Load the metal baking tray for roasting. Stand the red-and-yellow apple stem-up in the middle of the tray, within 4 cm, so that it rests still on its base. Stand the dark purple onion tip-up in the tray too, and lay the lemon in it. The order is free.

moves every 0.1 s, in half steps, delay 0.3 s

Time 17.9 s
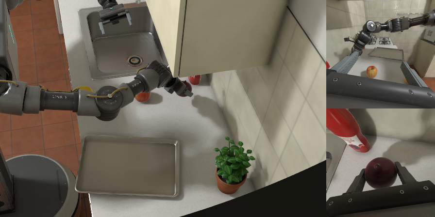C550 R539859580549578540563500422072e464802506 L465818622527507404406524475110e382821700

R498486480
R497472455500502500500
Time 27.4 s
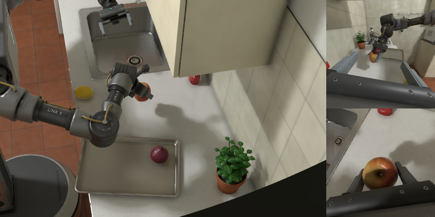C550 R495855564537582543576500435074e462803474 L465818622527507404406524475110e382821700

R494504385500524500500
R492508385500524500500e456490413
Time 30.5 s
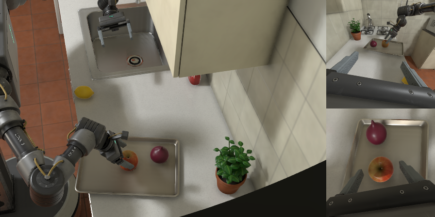C550 R481859491554582518532500405094e425796419 L465822602523532408403518482110e395816694

R476464424 L429574466537502518500
R481476424 L417578475537502518500
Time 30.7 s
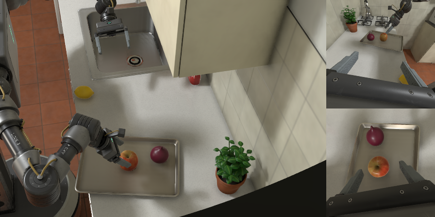C550 R478851487554582518532500405094e420791415 L461827596521544413402515484110e399814691

R482484430 L411576484534502517500
R485494440 L413568489529502514500
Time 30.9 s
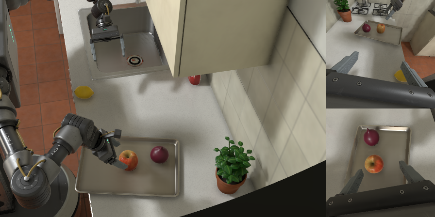C550 R476847479554582518532500405094e411787411 L455834591518556419402511486110e402813689

R489498451 L419560494527502513500e518496484
R494500462 L434544497522502510500e518482490
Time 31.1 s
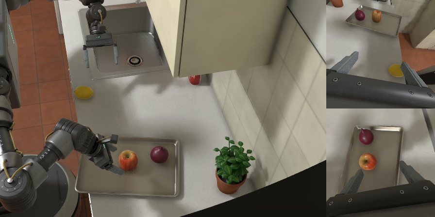C550 R474844472554582518532500405094e402784407 L446842589514567427401507488110e404813687

R496500474 L451530496515502508500e515478495
R498500486 L472516498e509486495
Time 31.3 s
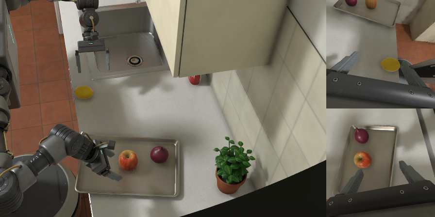C550 R473844467554582518532500405094e399783406 L439848588511573432401504488110e404813687

R498500494 L489506499503500501500e503498497
hold
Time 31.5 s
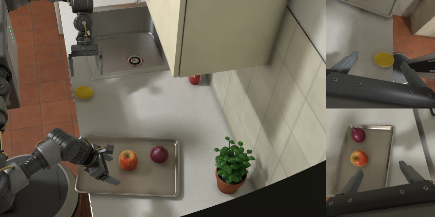C550 R472844463554582518532500405094e394781405 L432852588508578438401502489110e406812685

hold
hold
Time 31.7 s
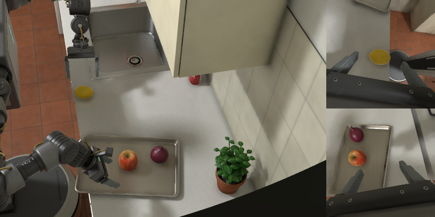C550 R472844461554582518532500405094e392780404 L429855587507580441401500489110e407811685

L501520491500500500491
L501542483
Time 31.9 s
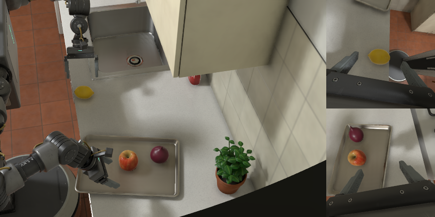C550 R472844461554582518532500405094e392780404 L429855587507580441401500489110e407811685

L501562477
L503568476
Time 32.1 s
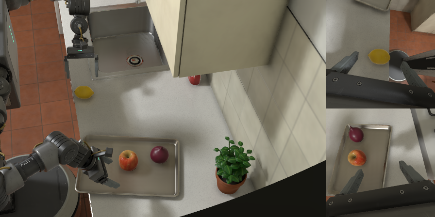C550 R472844461554582518532500405094e392780404 L429855587507580441401500489110e407811685

L501564477
L500552481
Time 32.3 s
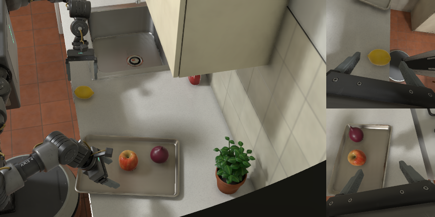C550 R472844461554582518532500405094e392780404 L429860585507580441401500489101e407816682

L500538485
L500526492
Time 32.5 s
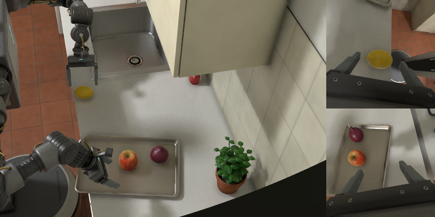C550 R472844461554582518532500405094e392780404 L429865583506580441401500489101e407819681

L501514496
L499504498500500500500
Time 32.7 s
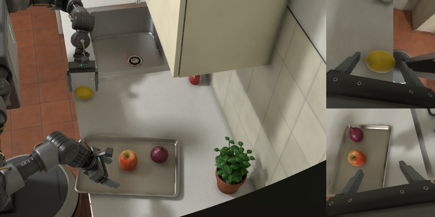C550 R472844461554582518532500405094e392780404 L429872581506580441401500489101e406825678

L500500500
hold
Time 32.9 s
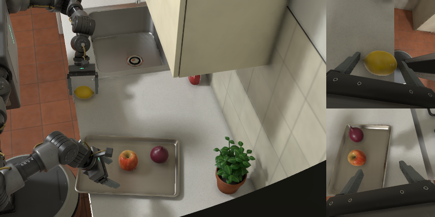C550 R472844461554582518532500405094e392780404 L429874580507580441401500489101e406826678

hold
L500500500500500500494
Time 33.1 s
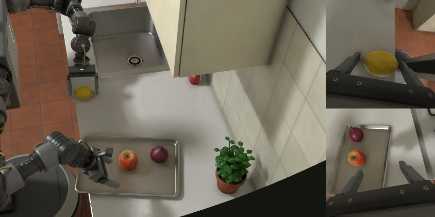C550 R472844461554582518532500405094e392780404 L429875580507580441401500489101e406826678

hold
L500500500500500500494
L500500500500500500494
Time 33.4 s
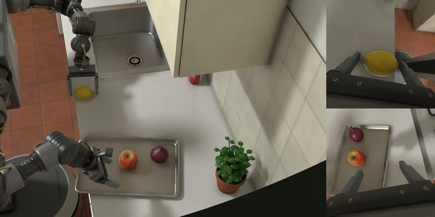C550 R472844461554582518532500405094e392780404 L429875580507580441401500489101e406826678

L500500500500500500494
L500500500500500500494
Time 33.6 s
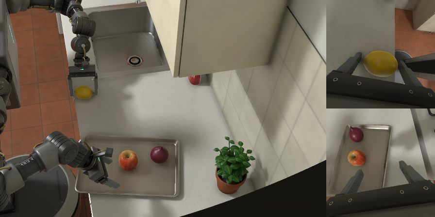C550 R472844461554582518532500405094e392780404 L429875580507580441401500489091e406826678

L500500500500500500494
hold
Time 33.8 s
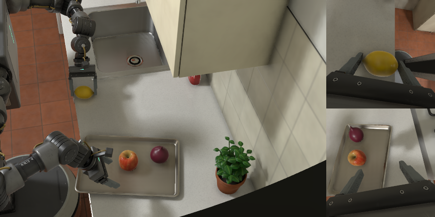C550 R472844461554582518532500405094e392780404 L429875580507580441401500489085e406826678

L500500500500500500494
hold
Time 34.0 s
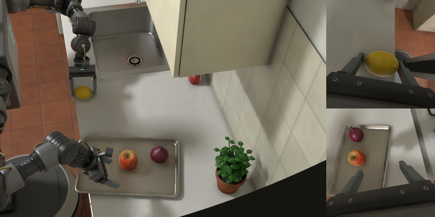C550 R472844461554582518532500405094e392780404 L429875580507580441401500489083e406826678

L500490500500500500494
L500472500
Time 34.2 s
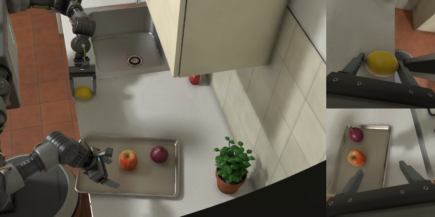C550 R472844461554582518532500405094e392780404 L429875580506580441401500489081e406826678

L501450497500500500504
L502432493
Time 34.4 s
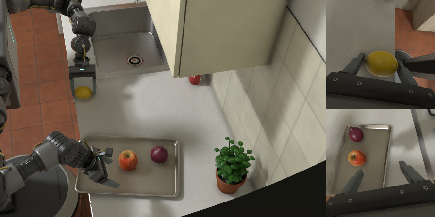C550 R472844461554582518532500405094e392780404 L429874580506581441401500489080e406826678

L504434486
L505446484
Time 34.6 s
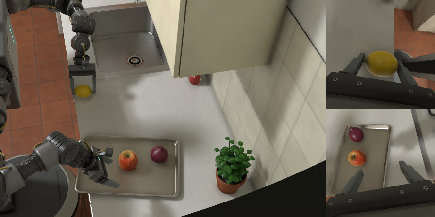C550 R472844461554582518532500405094e392780404 L430870580507580441401500489080e408823678

L506466486
L502484493
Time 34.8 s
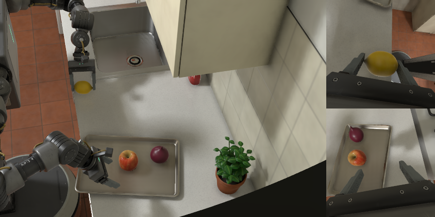C550 R472844461554582518532500405094e392780404 L430863578507581441401500489079e411818677

hold
hold
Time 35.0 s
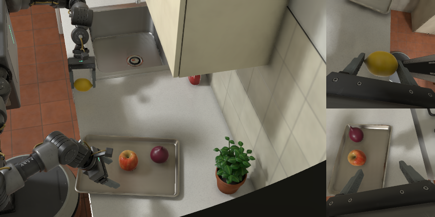C550 R472844461554582518532500405094e392780404 L431859577506581441401500489079e413815675

hold
L503486482500498500500e517476488
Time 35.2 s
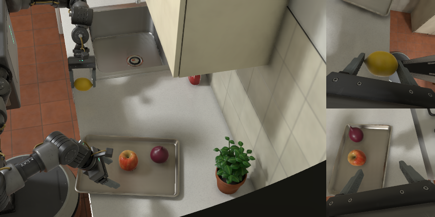C550 R472844461554582518532500405094e392780404 L431858576506581441401500489079e414815675

L508474460500496500500e535456472
L517468432500494500500e551456442
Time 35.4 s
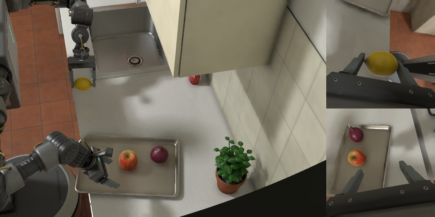C550 R472844461554582518532500405094e392780404 L431858577506581441401500489079e414815675

L523472413500492500500e554472418
R500500500 L531480398500488500500e554482397
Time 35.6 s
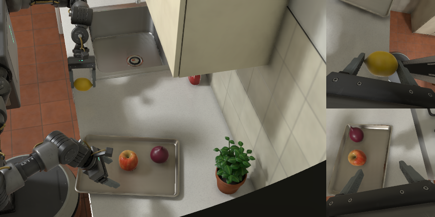C550 R472844461554582518532500405094e392780404 L431856573507581441401500488079e417811672

L536490394499486498500e546490392
L536500394499486498500e536496394
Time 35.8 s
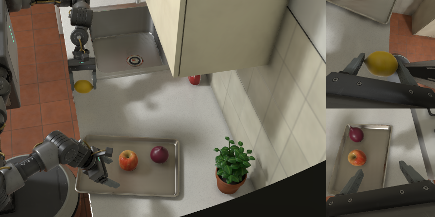C550 R472844461554582518532500405094e392780404 L433853565508581441401500485079e422807665

L537506396500486500500
L539512398500486500500
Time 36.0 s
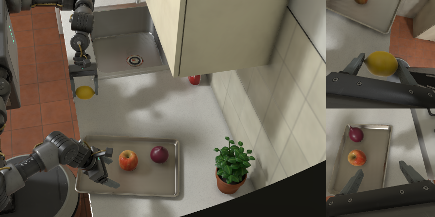C550 R472844461554582518532500405094e392780404 L437852554511581442402500481079e427806654

L542520399499486498500
L543528401499484498500
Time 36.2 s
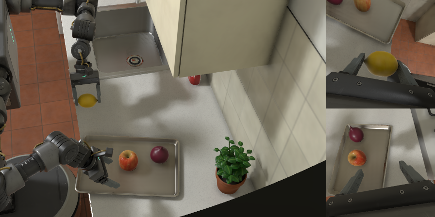C550 R472844461554582518532500405094e392780404 L441853543514581443403500476079e430806643

L542532407497484499500
L541538416497486499500
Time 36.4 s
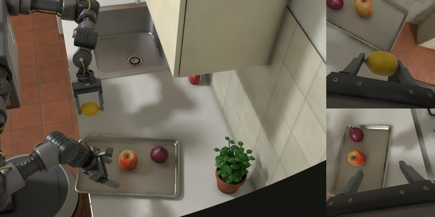C550 R472844461554582518532500405094e392780404 L445855533516581444404500472079e432806632

L538542427499488498500
L533546444500490500500
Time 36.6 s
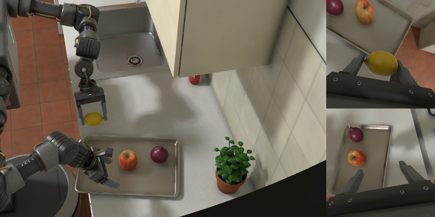C550 R472844461554582518532500405094e392780404 L449858523519581444406500466079e432808622

L529546458499492498500
L523546474499494498500
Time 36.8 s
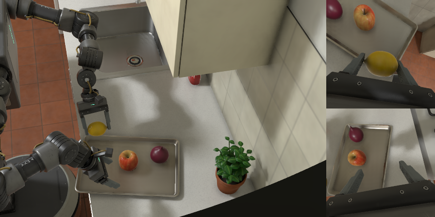C550 R472844461554582518532500405094e392780404 L453862515522581445407500463079e431809614

L517540486499496498500e488530481
L510530497e489530493
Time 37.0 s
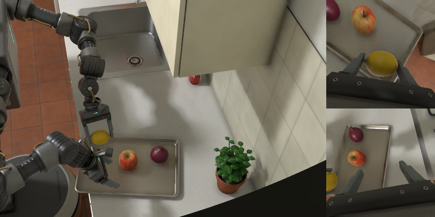C550 R472844461554582518532500405094e392780404 L456867510523581446408500460079e430811609

L504520501500498500500
L503510501
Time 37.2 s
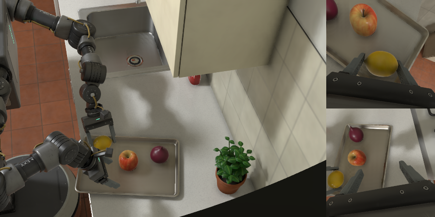C550 R472844461554582518532500405094e392780404 L458871508525581446409500459079e429814607

hold
hold
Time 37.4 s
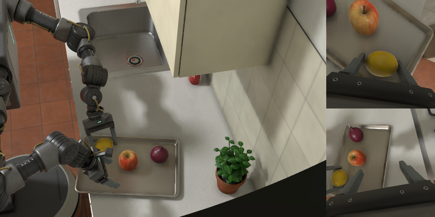C550 R472844461554582518532500405094e392780404 L459873508525581446409500458079e428816606

L501502502500500500531
hold
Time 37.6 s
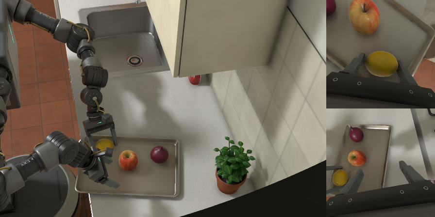C550 R472844461554582518532500405094e392780404 L459874508525581446409500458079e428816606

hold
hold
hold
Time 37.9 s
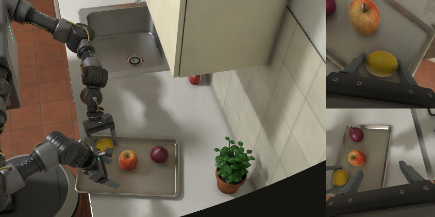C550 R472844461554582518532500405094e392780404 L459874508525581446409500458083e428816606

hold
L499494503
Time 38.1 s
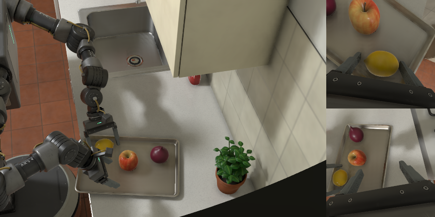C550 R472844461554582518532500405094e392780404 L459874508525581446409500458110e428816606

L498474507
L496450514
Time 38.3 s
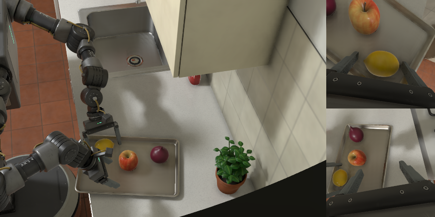C550 R472844461554582518532500405094e392780404 L459874508525581446409500458110e428816606

L491420519
L491398524
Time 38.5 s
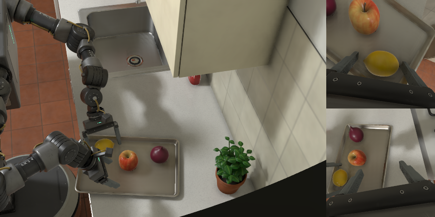C550 R472844461554582518532500405094e392780404 L459872509525581446409500458110e428815607

L493386523
L498384521e519414515
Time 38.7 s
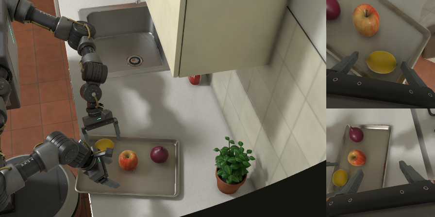C550 R472844461554582518532500405094e392780404 L458865511525581446409500458110e430812609

L507386515e516404512
Re500506500 L514396510e510398505
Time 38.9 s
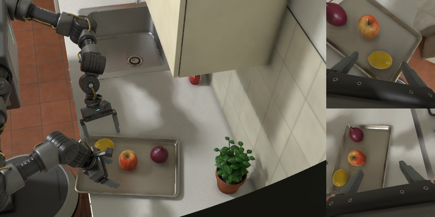C550 R472844461554582518532500405094e392780404 L457854513525580446409501458110e432805611

L516418503e506410500
L516442499e501436496
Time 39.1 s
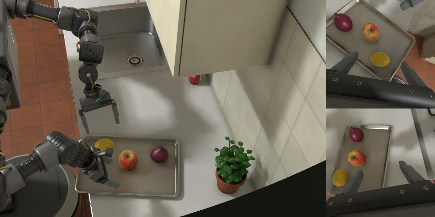C550 R472844461554582518532500405094e392780404 L458845515526580446409501458110e433800611

L510468497e499468496
Le499492498
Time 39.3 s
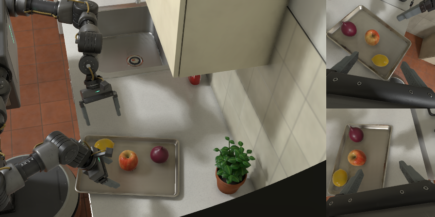C550 R472844461554582518532500405094e392781404 L460833516525581446409501458110e434786612

hold
hold
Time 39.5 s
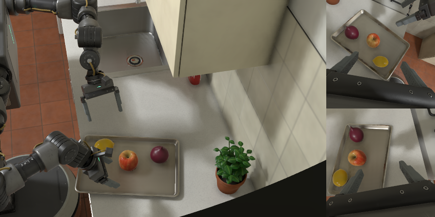C550 R472844461554582518532500405094e392781404 L461829515525581447409500458110e434782611

hold
hold
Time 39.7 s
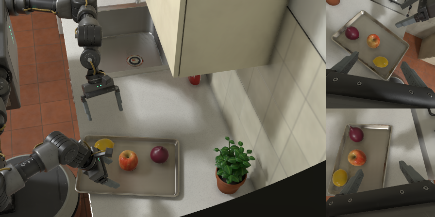C550 R472844461554582518532500405094e392781404 L461829515525581446409500458110e434782611

hold
hold
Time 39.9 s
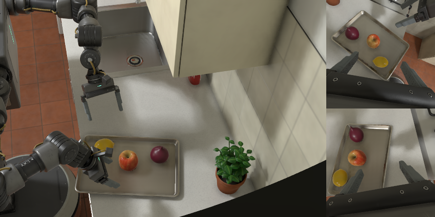C550 R472844461554582518532500405094e392781404 L461829515525581446409500458110e434782611

hold
hold
